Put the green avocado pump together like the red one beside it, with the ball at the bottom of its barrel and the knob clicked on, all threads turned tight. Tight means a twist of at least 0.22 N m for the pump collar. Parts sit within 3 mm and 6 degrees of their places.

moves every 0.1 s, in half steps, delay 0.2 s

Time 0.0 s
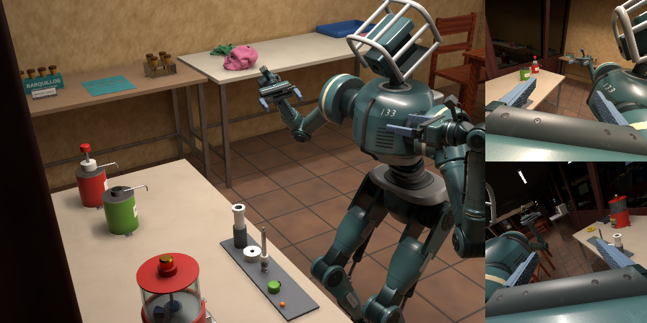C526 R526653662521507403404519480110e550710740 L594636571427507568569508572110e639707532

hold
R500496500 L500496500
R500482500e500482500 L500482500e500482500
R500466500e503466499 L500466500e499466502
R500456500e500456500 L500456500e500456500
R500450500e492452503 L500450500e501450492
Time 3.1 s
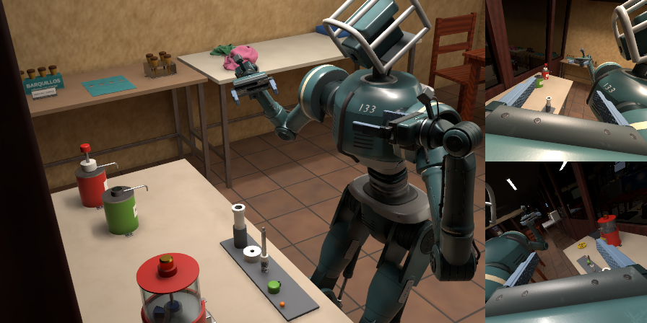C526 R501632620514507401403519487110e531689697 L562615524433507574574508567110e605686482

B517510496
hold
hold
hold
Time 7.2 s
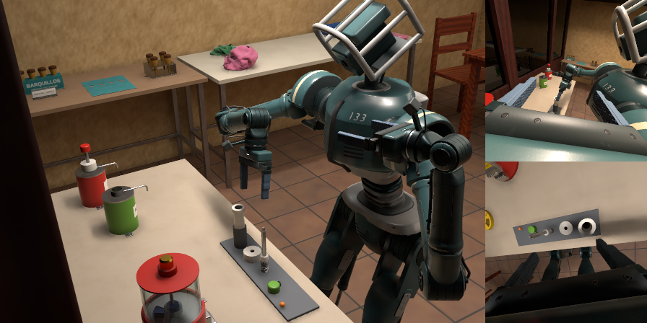C526 R497689576490597476451516586110e478662656 L553614512434507575575508565110e595685469

R483510513508516513500e491478495
R485506512506512513500e493482496
R488504511503510509500e497484497
R491504508502508507500e498490499
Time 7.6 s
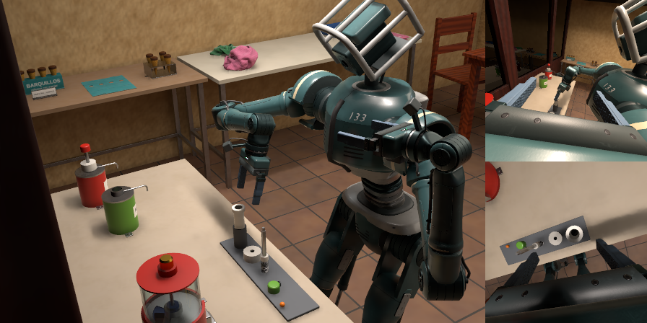C526 R492693579477596486463504593110e476657654 L553614512434507575575508565110e595685469

R492502504503504505500e497492497
R497502501
hold
hold
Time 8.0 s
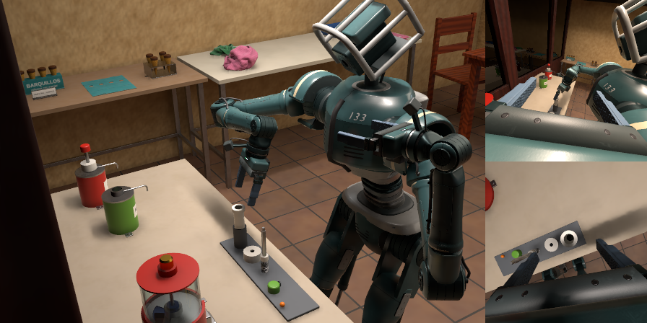C526 R490693581471595490469500595110e475654654 L553614512434507575575508565110e595686469

R491518503501500498460
R484534505503500499460
R482540504502500501460
R485538501500500500460
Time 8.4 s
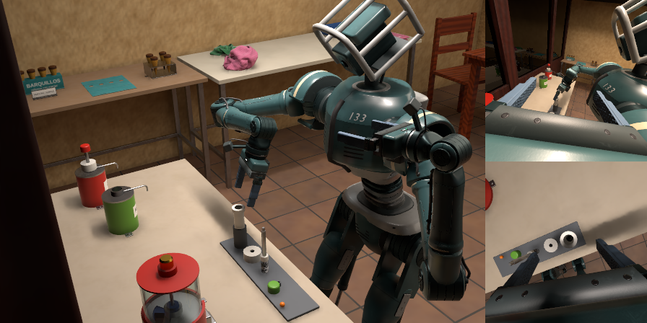C526 R489695581471595491469500595108e475655655 L553614512434507575575508565110e595685469

R487534500500500500468
R490528499
R494516498
R498504499
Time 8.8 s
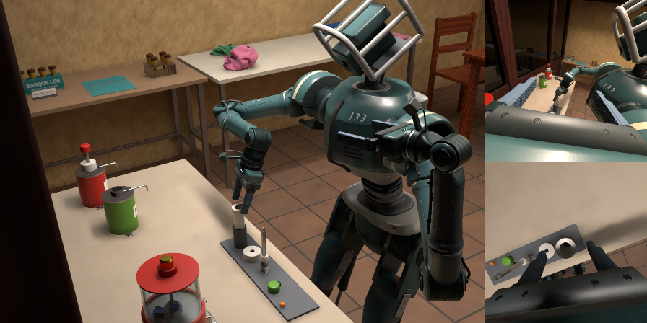C526 R486704582471595491469499595072e477658657 L553614512434507575575508565110e595685469

hold
R502500501500500500473
hold
R500500500
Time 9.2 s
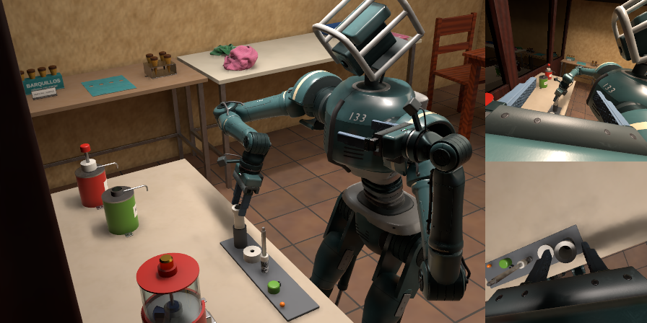C526 R485706582471595492469499595058e478659658 L553614512434507575575508565110e595685469

hold
hold
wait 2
R500500500500500500490
hold
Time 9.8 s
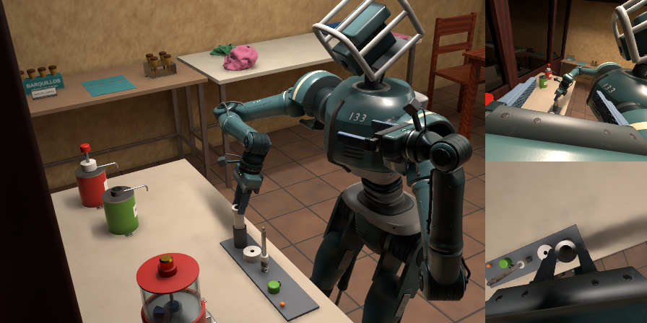C526 R485706582471595492469499595038e478659658 L553614512434507575575508565110e595686469

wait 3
R500474500
R500448500
R501430498
R498422499
R491422503e488442498
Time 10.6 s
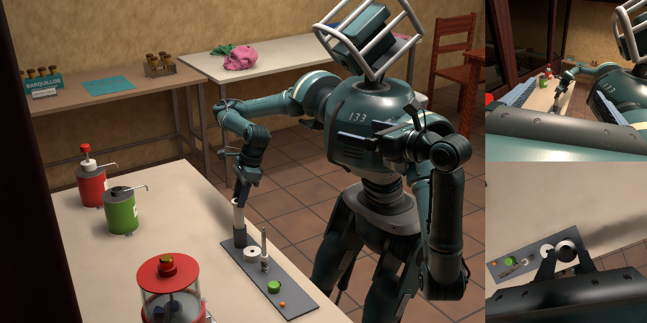C526 R485698582471595492469499595038e477656657 L553614512434507575575508565110e595686469

R478426509500502500500e494436513
R451434522500506500500e506452534
R427448530500510500500
R412456536500512500500
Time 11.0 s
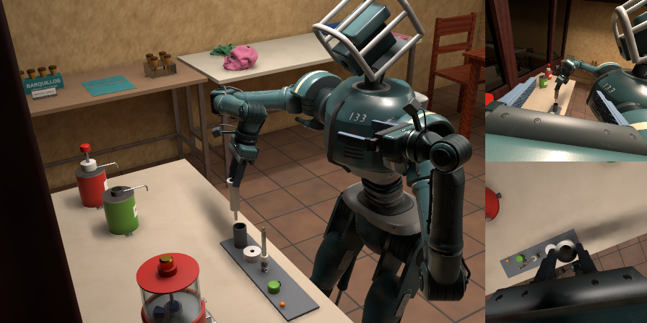C526 R481681583471595492470499595038e475645657 L553614512434507575575508565110e595686469

R409460539500510500500
R406466541500510500500
R405472540500510500500
R405476540499510502500
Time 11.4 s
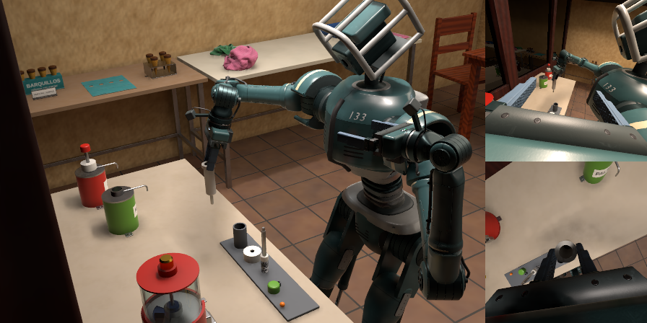C526 R461672591471596495478499597038e478640666 L553614512434507575575508565110e595686470

R404480542499510502500
R404486542500510500500
R404488542500510500500
R402492541501510503500
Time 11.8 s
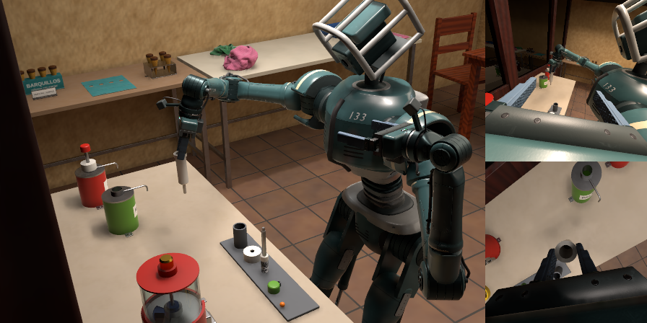C526 R440667600471596496485499599038e480639669 L553614512434507575575508565110e595686470

R400494540501510503500
R401496539499508502500
R403498537499510502500
R408502535501510503500
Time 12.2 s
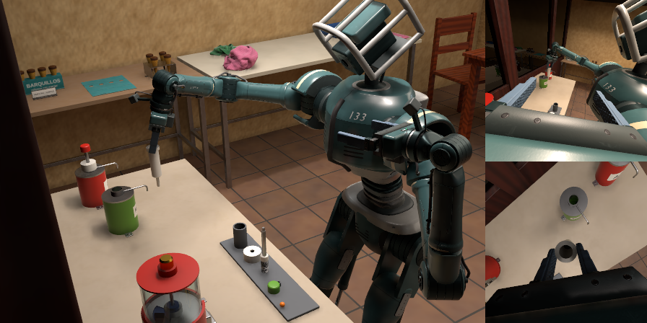C526 R418665610471596499493499600038e478638667 L553614512434507575575508565110e595686470

R417504529502508501500
R436504521502506501500
R455502515501504503500
R477500507
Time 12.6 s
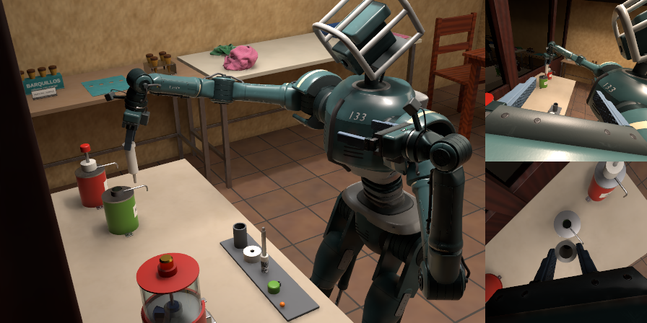C526 R398665617471596501499499600038e474636658 L553614512434507575575508565110e595686470

R494500500
R501500498500502500500
hold
hold
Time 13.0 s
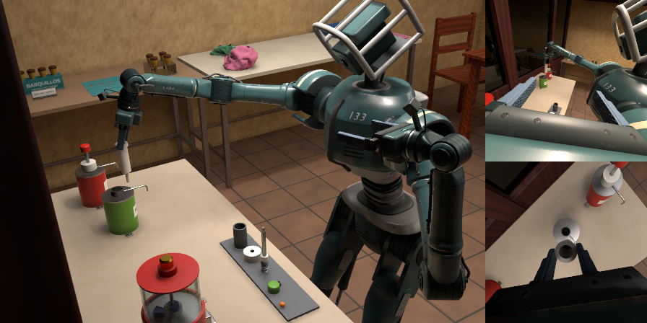C526 R394665619470595502501498600038e473634653 L553614512434507575575508565110e595686470

R482506498
R463512498502500501500
R454518497
R458522499501498503500
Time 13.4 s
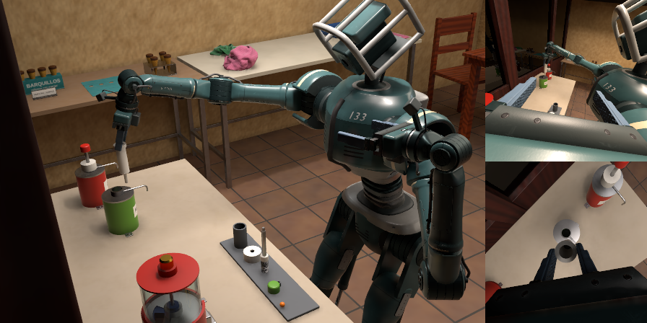C526 R391666619470596502501498600038e473634652 L554614512434507575575508565110e595686470

R475532500
R489542501
R497542501500498500500
R500536500
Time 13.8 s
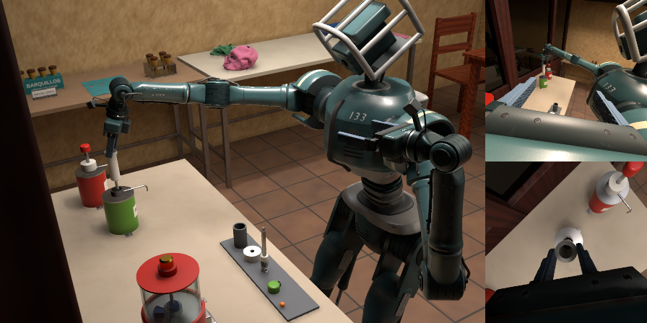C526 R384672618470595503500497600038e471633641 L553614512434507575575508565110e595686470

R500524500500496500500
R500516500500492500500
R500512500500488500500
R501510498500486500500
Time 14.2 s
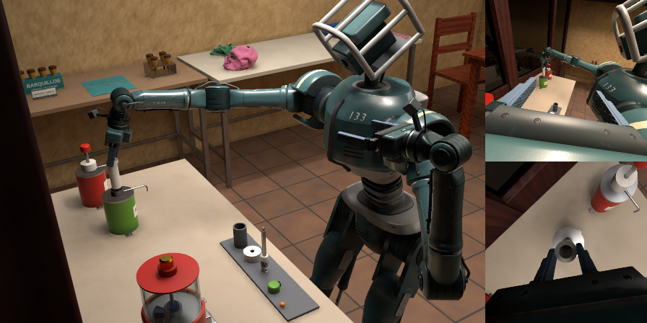C526 R384679618470595502498497600038e471637642 L553614512434507575575508565110e595686470

R501508498500476500500
R500508500500468500500
R500508500500466500500
R500508500500464500500
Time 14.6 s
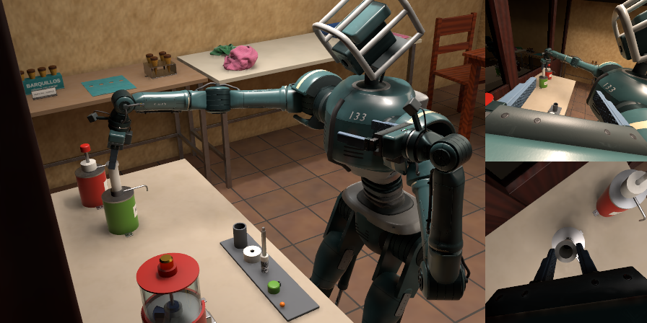C526 R384682618470595497482497598038e471639644 L553614512434507575575508565110e595686470

R500510500499468502500
R500512500499474502500
R500508500500484500500
hold
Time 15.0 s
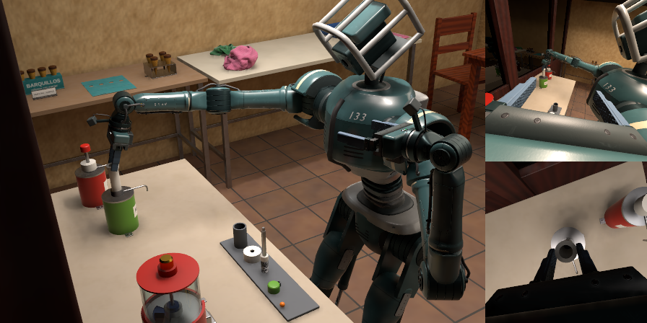C526 R384684618471595490458497591038e471640646 L553614512434507575575508565110e595686470

hold
hold
R500518500
R500538500
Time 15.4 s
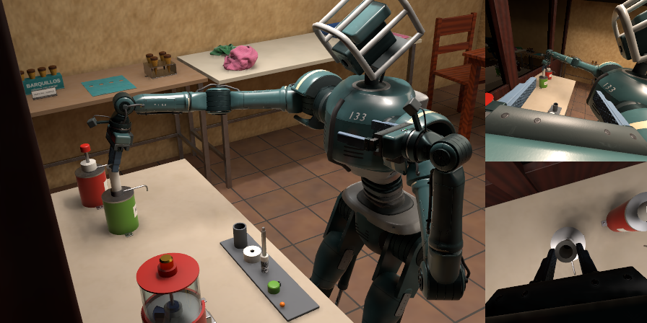C526 R384685618472595488454497589038e471640645 L553614512434507575575508565110e595686470

R500550500
R500552500
R500550500
R500546500
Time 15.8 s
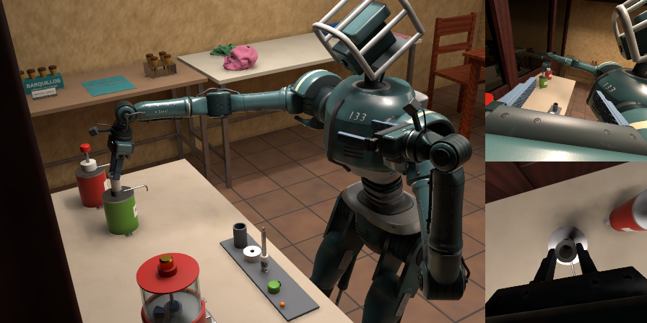C526 R384693618472595488454497589038e471644646 L553614512434507575575508565110e595686470

R500534500
R500522500
R500510500
hold
